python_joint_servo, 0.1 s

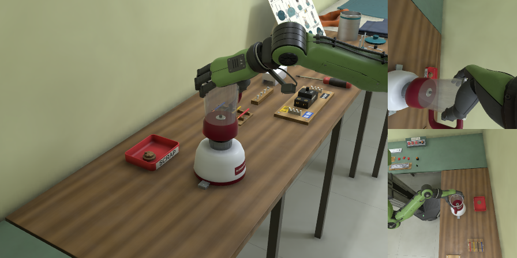R joints -13 33 129 -66 -18, 447 -341 233, 31 -64 -71, 90 43 0, 75, tips 14 4 124, 21 94 125, 4 94 125, -13 92 121. Torso joints 850. Base. Camera 220 592 656, 27 -83 -48, -95 -30 0
arm.servo_j([-0.226, 0.585, 2.248, -1.144, -0.318])
arm.gripper.move(0.075)
arm.move_thumb(0.014, 0.004, 0.124)
arm.move_index(0.021, 0.094, 0.125)
arm.move_middle(0.004, 0.094, 0.125)
arm.move_ring(-0.013, 0.092, 0.121)
torso.move(0.850)
base.move(0.000, 0.000, 0.000)

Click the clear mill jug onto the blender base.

arm.servo_j([-0.226, 0.586, 2.250, -1.146, -0.317])
arm.gripper.move(0.060)
arm.move_thumb(0.016, 0.065, 0.104)
arm.move_index(0.020, 0.056, 0.121)
arm.move_middle(0.004, 0.074, 0.123)
arm.move_ring(-0.012, 0.081, 0.121)
